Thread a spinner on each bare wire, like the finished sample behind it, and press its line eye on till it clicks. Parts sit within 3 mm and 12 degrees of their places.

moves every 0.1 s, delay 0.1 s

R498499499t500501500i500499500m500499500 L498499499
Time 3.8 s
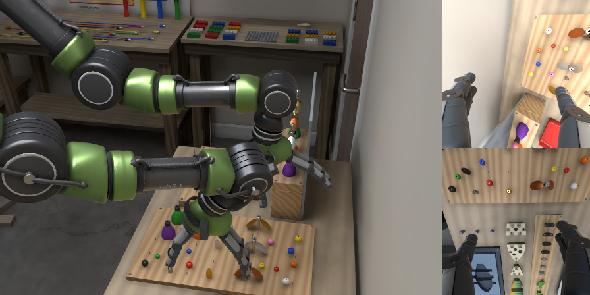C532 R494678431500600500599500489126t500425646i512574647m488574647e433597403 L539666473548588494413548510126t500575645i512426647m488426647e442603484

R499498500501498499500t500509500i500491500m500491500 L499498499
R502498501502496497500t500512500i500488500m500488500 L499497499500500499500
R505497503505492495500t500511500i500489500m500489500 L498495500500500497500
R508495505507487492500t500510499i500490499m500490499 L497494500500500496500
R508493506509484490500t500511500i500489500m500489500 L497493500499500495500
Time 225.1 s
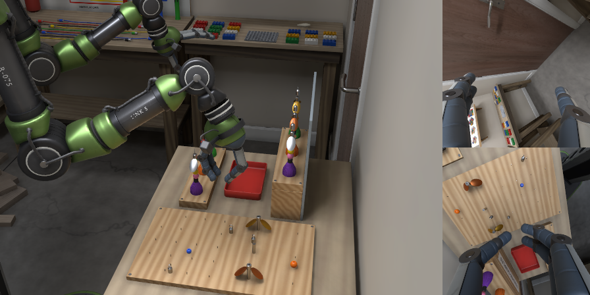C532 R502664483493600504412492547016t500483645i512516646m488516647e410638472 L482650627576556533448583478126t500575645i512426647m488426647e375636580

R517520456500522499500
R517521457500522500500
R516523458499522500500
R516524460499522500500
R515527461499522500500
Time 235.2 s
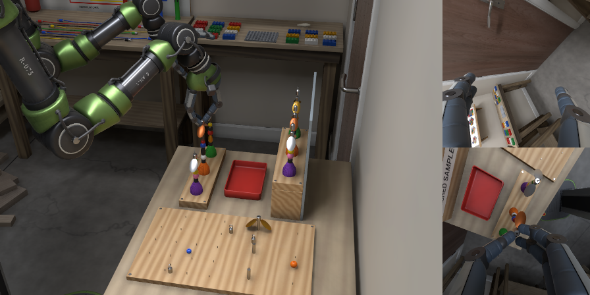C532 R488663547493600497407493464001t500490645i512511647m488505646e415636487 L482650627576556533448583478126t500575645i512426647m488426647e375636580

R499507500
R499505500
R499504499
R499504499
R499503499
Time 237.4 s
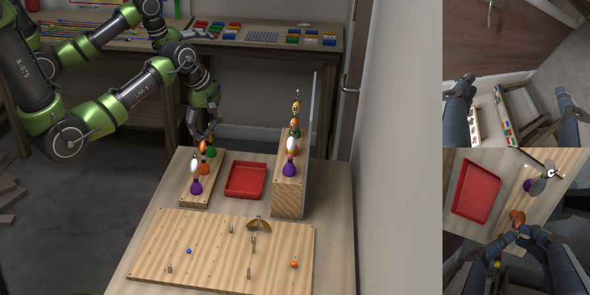C532 R488674547494600498407493464002t500490645i512511647m488506646e413636485 L482650627576556533448583478126t500575645i512426647m488426647e375636580

Rt500493501i500505500m500509501
hold
Ri500502500
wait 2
R499496499
R499491499500501500500
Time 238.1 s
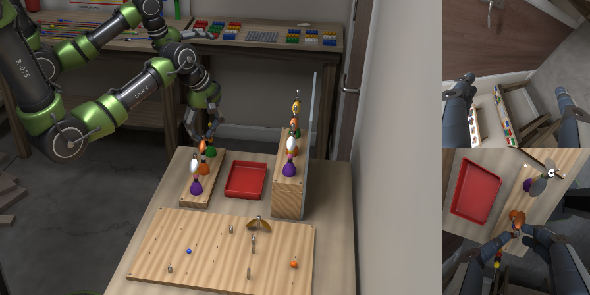C532 R488674547493600498407493464017t500483646i512516647m488516647e413636485 L482650627576556533448583478126t500575645i512426647m488426647e375636580

R500484499500503500500
R501478497500506500500
R504471492500512500500
R507469485500517500500
R512472477500521500500
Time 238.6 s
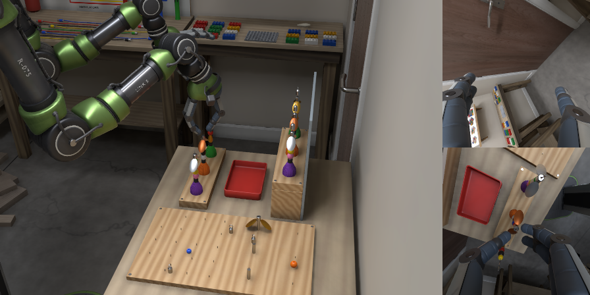C532 R488667546493600498405493470017t500483646i512516647m488516647e415636486 L482650627576556533448583478126t500575645i512426647m488426647e375636580

R516479470499522500500
R520487465499522500500
R521495462499522500500
R521502462500522500500
R521506462500521500500
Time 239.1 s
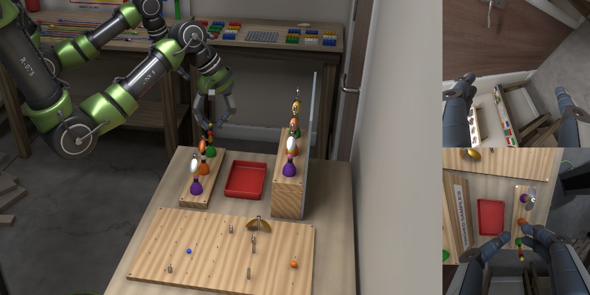C532 R496659534493600500400493503017t500483646i512516647m488516647e419635486 L482650627576556533448583478126t500575645i512426647m488426647e375636580

R521510462500521500500
R521512463499521500500
R520515464499522500500
R520516465500522499500
R520518465500522499500
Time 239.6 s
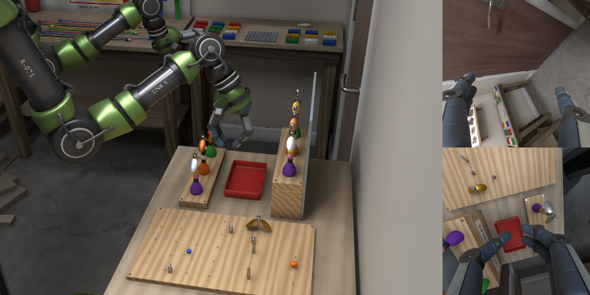C532 R506663517493600503407492536017t500483646i512516647m488516647e422635483 L482650627576556533448583478126t500575645i512426647m488426647e374636580

R519519465500522499500
R519521466499522500500
R518522467499521500500
R518524468499521500500
R517525470500521499500
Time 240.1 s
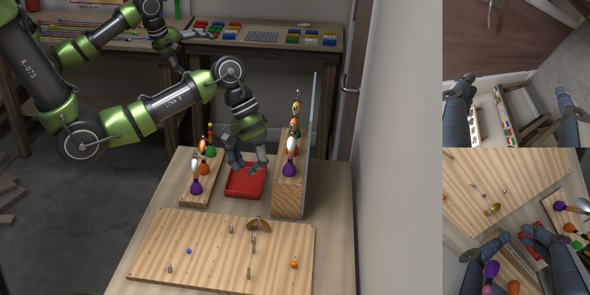C532 R516674500494600505427493568017t500483646i512516647m488516647e428633480 L482650627576556533448583478126t500575645i512426647m488426647e374636580

R515526473500522499500
R512524476500521500500
R509521482499517500500
R506518487499512500500
R503513493
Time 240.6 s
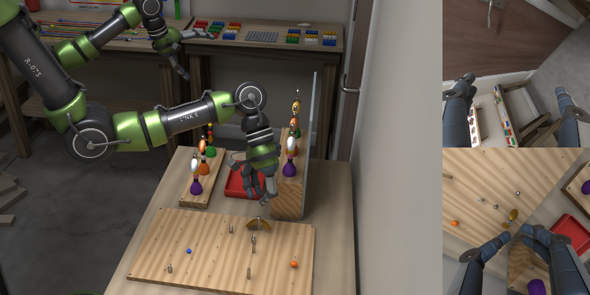C532 R523684490496600506450493586017t500482646i512516647m488516647e432632479 L482650627576556533448583478126t500575645i512426647m488426647e374636580

R501509496
R500506498
R499504499
hold
R499501500
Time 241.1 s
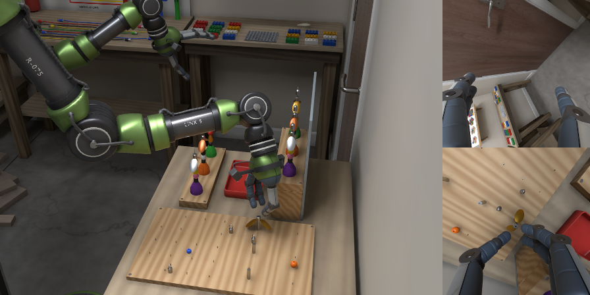C532 R524689488496600506454493589017t500483646i512516647m488516647e434631479 L482650627576556533448583478126t500575645i512426647m488426647e374636580

hold
R499500500
hold
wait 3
R499504500
R499509500
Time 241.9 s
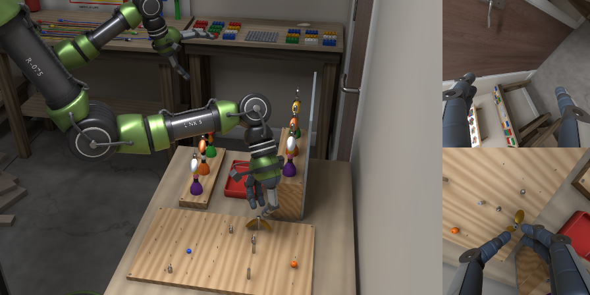C532 R524689488496600506454493589017t500483646i512516647m488516647e434631479 L482650627576556533448583478126t500575645i512426647m488426647e374636580

R499513500
R499515500
R499513499
R499510499
hold
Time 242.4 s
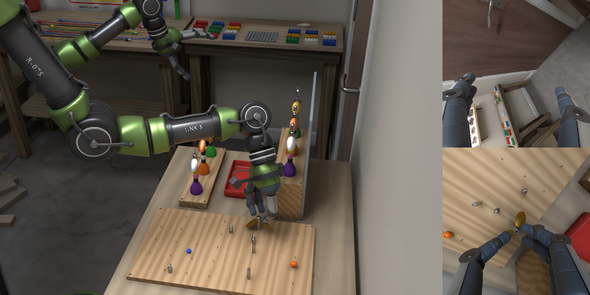C532 R524695488496600506454493589017t500483646i512516647m488516647e434631479 L482650627576556533448583478126t500575645i512426647m488426647e374636580

hold
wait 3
R499499501
hold
hold
hold
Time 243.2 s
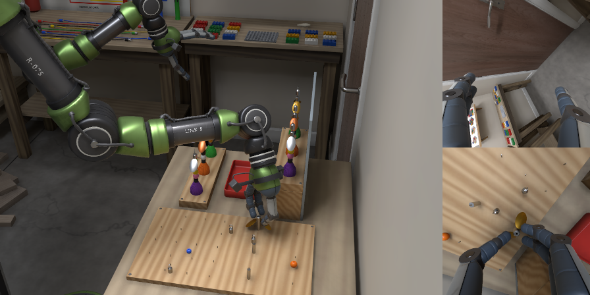C532 R524696488496600506454493589017t500483646i512516647m488516647e434631479 L482650627576556533448583478126t500575645i512426647m488426647e374636580

Rt500505500i500496500m500495500
Ri500495500
Rt500506500i500495500m500495500
Rt500506500i500495500m500494500
Rt500506500i500495500m500494500
Rt500501500i500499500m500494500
Rt500502499i500498499m500499499
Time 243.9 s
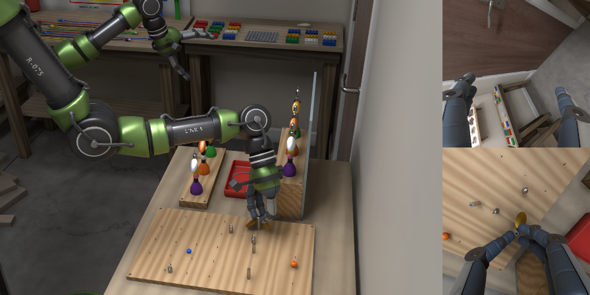C532 R524696488497600506454493589003t500490646i512512648m488508647e434631479 L482650627576556533448583478126t500575645i512426647m488426647e374636580

Rt500504498i500496498m500499499
hold
hold
hold
R499498500
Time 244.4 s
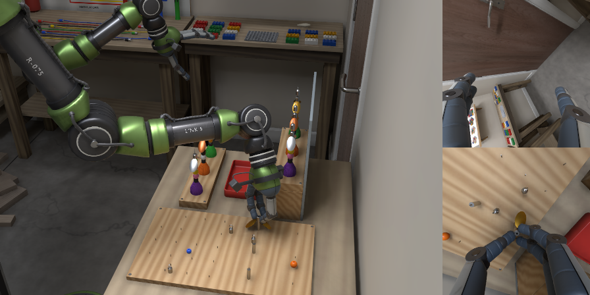C532 R524696488496600506454493589002t500490646i512511647m488506646e434631479 L482650627576556533448583478126t500575645i512426647m488426647e374636580

R499496500
R499495500
R499493500
R498486500
R498478500
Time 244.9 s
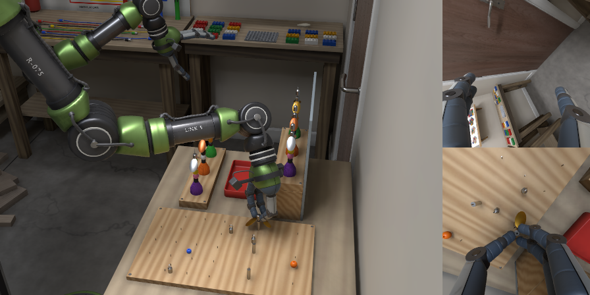C532 R524694488496600506454493589001t500491646i512511647m488506646e434631479 L482650627576556533448583478126t500575645i512426647m488426647e374636580

R498469503
R496464508
R493463516500498500500
R490466523500494500500
R488470529500488500500
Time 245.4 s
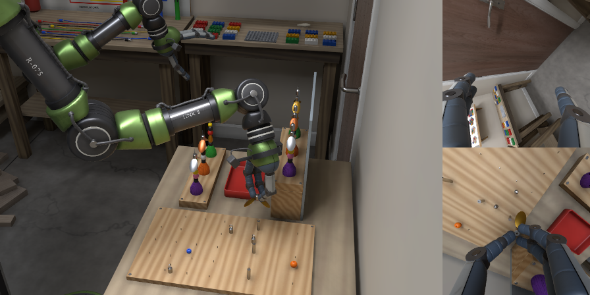C532 R522680492497600506453493588001t500491646i512511647m488506646e433631480 L482650627576556533448583478126t500575645i512426647m488426647e374636580

R487473532500483500500
R486476535501479500500
R485478536501478500500
R485480538500478500500
R485482538500478500500
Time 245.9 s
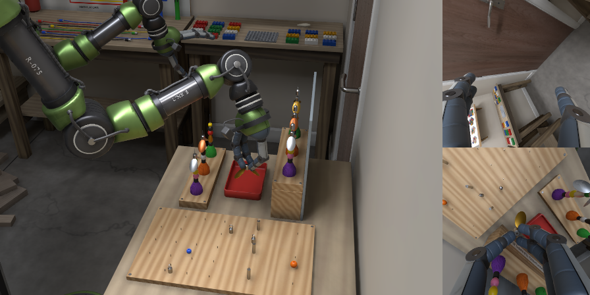C532 R517669507496600505430493571001t500491646i512511647m488506646e430632483 L482650627576556533448583478126t500575645i512426647m488426647e374636580

R484484539500478501500
R484486539500478501500
R484487540501479500500
R484487540501479500500
R484488540501479500500
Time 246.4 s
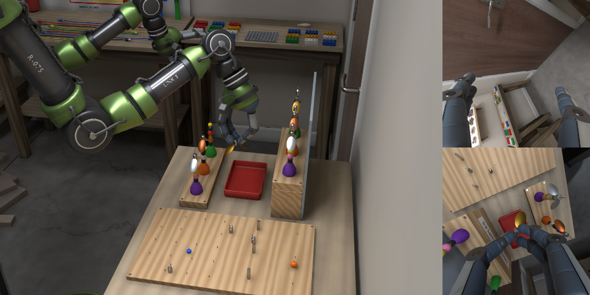C532 R510662525494600503410493544001t500491646i512511647m488506646e427632488 L482650627576556533448583478126t500575645i512426647m488426647e374636580

R484489540500478500500
R484490540500478500500
R484491540500478500500
R484492540501478500500
R484493540501479500500
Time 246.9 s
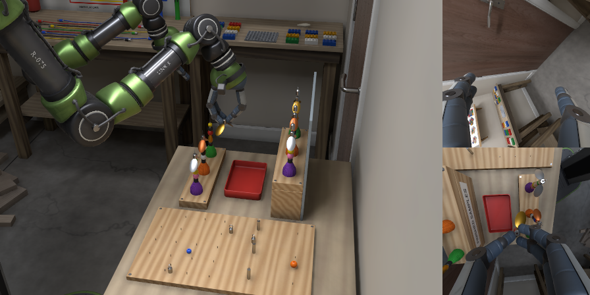C532 R502658543493600500401493511001t500491646i512511647m488506646e426631493 L482650627576556533448583478126t500575645i512426647m488426647e374636580

R483494540501479500500
R483495540501478500500
R484497538500478500500
R486498535500479500500
R488500529501483500500
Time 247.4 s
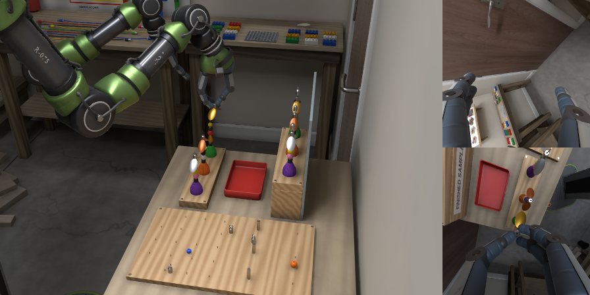C532 R495656561493600498403493477001t500491646i512511647m488506646e426629499 L482650627576556533448583478126t500575645i512426647m488426647e374636580

R491502522501488500500
R493504514
R495504508
R497503504
R499503501
